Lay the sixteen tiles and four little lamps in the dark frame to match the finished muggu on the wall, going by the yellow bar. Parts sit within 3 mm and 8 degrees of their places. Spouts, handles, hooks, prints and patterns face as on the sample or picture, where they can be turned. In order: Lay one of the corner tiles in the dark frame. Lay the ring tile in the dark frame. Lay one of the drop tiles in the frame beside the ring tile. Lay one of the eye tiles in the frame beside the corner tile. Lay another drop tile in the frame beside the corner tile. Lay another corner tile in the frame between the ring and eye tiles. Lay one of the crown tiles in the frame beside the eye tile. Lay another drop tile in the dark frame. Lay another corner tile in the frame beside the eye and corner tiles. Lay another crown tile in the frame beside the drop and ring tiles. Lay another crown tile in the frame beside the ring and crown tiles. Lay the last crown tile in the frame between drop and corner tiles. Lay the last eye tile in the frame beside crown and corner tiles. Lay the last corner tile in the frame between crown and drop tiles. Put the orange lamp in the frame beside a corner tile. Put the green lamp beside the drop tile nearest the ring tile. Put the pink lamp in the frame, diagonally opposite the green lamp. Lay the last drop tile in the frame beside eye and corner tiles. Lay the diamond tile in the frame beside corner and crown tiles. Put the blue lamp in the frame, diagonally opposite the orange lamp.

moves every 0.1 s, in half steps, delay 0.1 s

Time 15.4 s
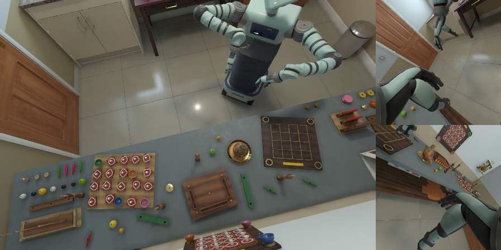C569 R551758450500600500455501411081t513490603i520589604m505590605e501704515 L596748405499600500598500480028t513481604i520440605m505439605e686717423

B544466507
B546464507
B548463507
B550462508
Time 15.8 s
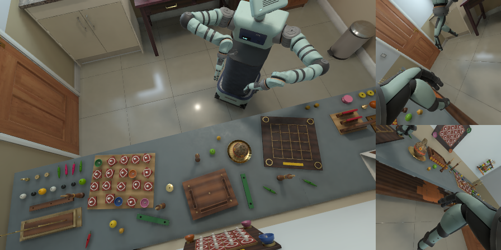C569 R530758437500600500457500410081t513490603i520589604m505590605e478704501 L576748393499600500598501482028t513481604i520440605m505439605e665717413

B552461508
B553459508
B554458508
B556457509
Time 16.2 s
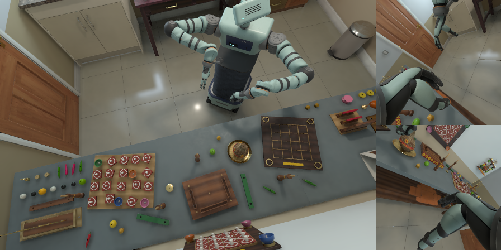C569 R506758421500600501459501409081t513490603i520589604m505590605e453704484 L553749379499600500599501484028t513481604i520440605m505439605e642717401

B557457509
B558456509
B558456509
B558455509
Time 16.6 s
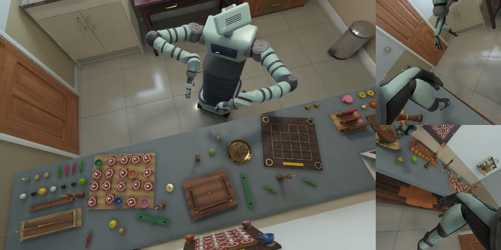C569 R481758403500600500462501408081t513490603i520589604m505590605e426704464 L529749362500600500599500487028t513481604i520440605m505439605e617717387

B559455508
B560455509
B559455509
B559454509
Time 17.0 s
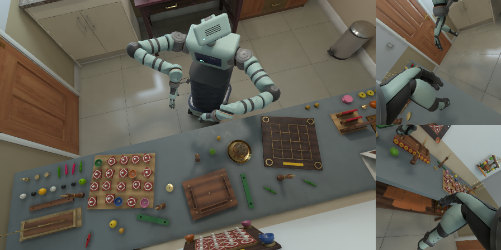C569 R456758385500600501464501407081t513490603i520589604m505590605e399704444 L505749345500600500599500490028t513481604i520440605m505439605e592717372

B559455509
B558456509
B558456509
B557456509
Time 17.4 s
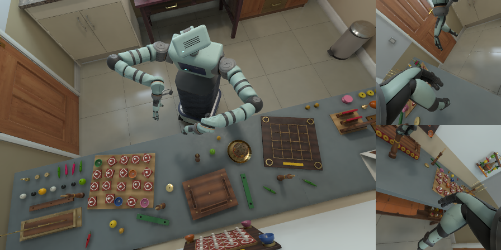C569 R431758366500600500467501406081t513490603i520589604m505590605e373704423 L481748327500600500600500493028t513481604i520440605m505439605e568717356

B556457508
R500498502 B554459508
B554459508
B552460508
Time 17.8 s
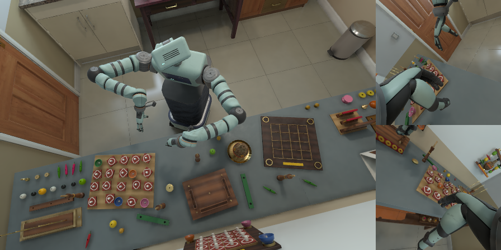C569 R408758347500600500470500405081t513490603i520589604m505590605e349704403 L459748310500600500600500495028t513481604i520440605m505439605e545717341

B550462508
B549463508
B547464507
B545465507
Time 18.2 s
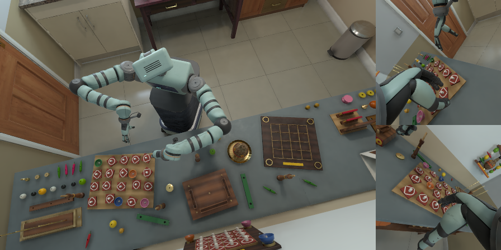C569 R388758329500600501472501404081t513490603i520589604m505590605e328704384 L440749293500600500600500498028t513481604i520440605m505439605e526717327

B543467507
B540469506
B538471505
B536473505
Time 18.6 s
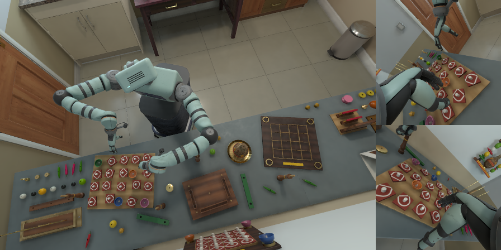C569 R372758315500600501474501404081t513490603i520589604m505590605e310704369 L424748280500600500600500500028t513481604i520440605m505439605e509717315

B533475505
B530477505
B527478505
B525481504
